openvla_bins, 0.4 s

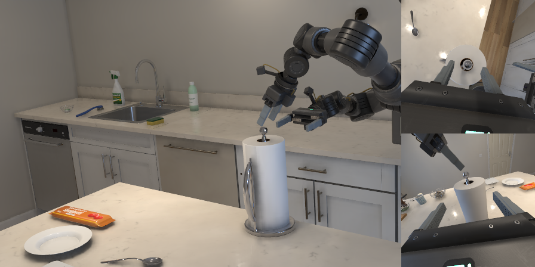R 313 -26 1848, -68 33 -65, -71 -11 69, 110. L 206 -46 1714, -35 78 52, 59 -25 77, 62. Camera 1670, -9 -97 -24

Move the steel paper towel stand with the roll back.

128 128 128 128 128 128 255 126 137 131 128 128 128 144
